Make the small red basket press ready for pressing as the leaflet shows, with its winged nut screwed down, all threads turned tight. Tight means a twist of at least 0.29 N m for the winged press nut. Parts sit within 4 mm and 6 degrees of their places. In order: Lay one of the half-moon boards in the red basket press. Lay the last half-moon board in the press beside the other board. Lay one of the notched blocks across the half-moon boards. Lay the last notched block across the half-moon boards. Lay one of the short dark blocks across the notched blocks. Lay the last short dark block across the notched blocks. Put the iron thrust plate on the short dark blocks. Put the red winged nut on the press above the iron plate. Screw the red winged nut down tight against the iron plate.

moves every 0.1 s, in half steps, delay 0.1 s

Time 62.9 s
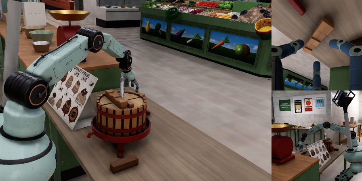C521 R504655639523593529421500562062t500461646i533519646m466520647e452563550

R505508514500500500500
R502504504
hold
hold
hold
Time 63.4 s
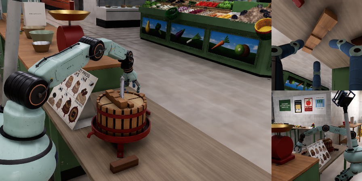C521 R505657643523593528422500563062t500461646i533519646m466520647e452571552

hold
R500504500
R498516500
R498530500
R498544500
R498552498
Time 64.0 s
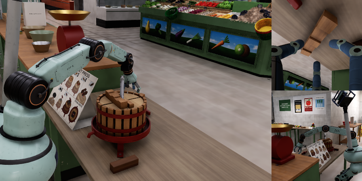C521 R505663643523593528422500563062t500461646i533519646m466520647e453574553

R500550500t500506499i493496498m508495498
R500542500t500504500i496498500m504497500
R500528500t500504500m504497500
R500516500t500503501i498499501m503498501
Rt500504500i497498500m504498500
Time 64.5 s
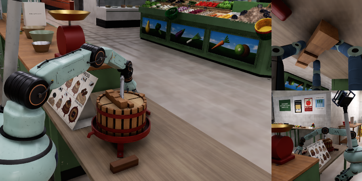C521 R505672643523593528422500563052t500466646i529517646m471517646e453580554

Rt500504500i496498500m504498500
Rt500501500i496498500m505497500
Rt500499500i501500500
Rm504497500
Rm505496500
Rm505496500
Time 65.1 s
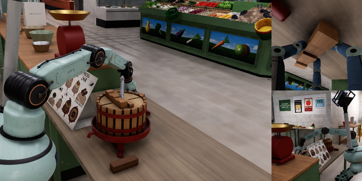C521 R505673643523593528422500563046t500466647i528516646m476514647e453580554

Rm505496499
Rt500505499i494497499m506496497
Rt500514496i484491494m515490492
Rt500522492i475486488m523485486
Rt500523490i478486488m522484485
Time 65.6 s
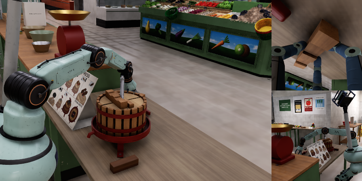C521 R505673643523593528422500563036t500468647i520513644m484513645e453580554

Rt500526490i486487492m516483489
Rt500525491i490488494m514484490
Rt500524491m510484492
hold
Ri492487493m508483491
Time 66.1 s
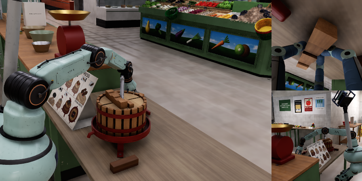C521 R505673643523593528422500563024t500468647i510512641m495512642e453580554

hold
R500498500
R500496498t500524490m507482491
R501486490504506500500
R500474480510514501500i493486493m507481491
R499458462514524503500
R498444444518532505500
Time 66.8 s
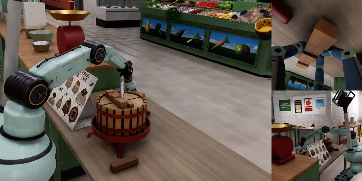C521 R505670641524592530425498567024t500468647i509512641m495512642e453573552

R497426430519540508500i494486493m506481491
R498416422519546511500
R498410418519548513500
R498406416517548515500t500525490i495486494m505481492
R498404418509550517500
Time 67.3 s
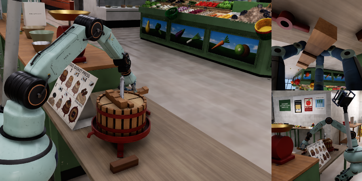C521 R504649622529588537457478587024t500467647i509511641m495512642e452542537

R500404418505550518500
R498404418500550520500m504480493
R496404415498552520500
R497412413497552518500
R495420409495552516500i496486495
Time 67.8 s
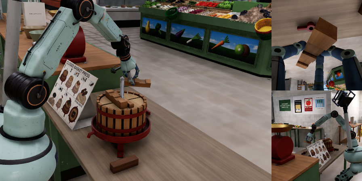C521 R504623599530591528506469595024t500467647i509511641m495511642e444521518

R495432409491554515500
R495448409487554517500m503480493
R493470405479556514500
R492490399473558514500
R490508399471556510500i497485495m502479493
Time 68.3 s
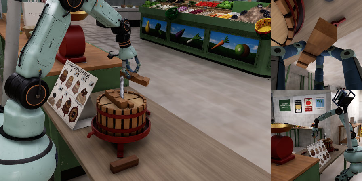C521 R502607572526597504556481580024t500467647i509511641m495511642e438512505

R488520397469554506500
R485526411470544504500
R487526431474534504500
R493520457482522503500i499486495m501479493
R498510480490510501500
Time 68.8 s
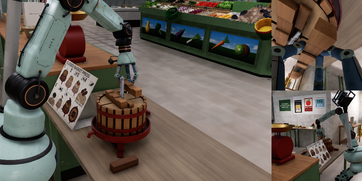C521 R498612545514594470588502548024t500467647i509510641m494511642e440513505

R499504492
hold
hold
Rt500527489i499485496m500479494
hold
R500500500498500500500
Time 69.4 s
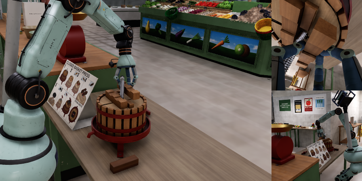C521 R498613543513593467589504546024t500466647i509510641m494510642e440513505

R500502498
R500504496496498500500
R500506496494496498500i500484496m500480494
R500512498
R498516498496498500500
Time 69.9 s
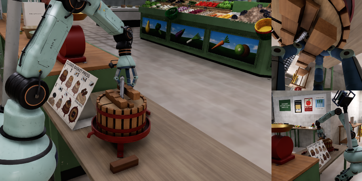C521 R498614543514592464588504547024t500466647i509510641m494510642e441514506

R500520498
R500524500500500500500
R500522500
R500520500
R500512502
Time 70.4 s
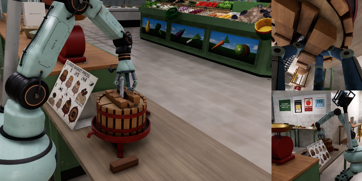C521 R498620542515592463588505548024t500466647i509510641m494510642e442515508

R500506500
hold
hold
R500500500t500522492i499488497m501485496
Rt500509498i500496499m501496499
Rt500499500i501500500m499500500
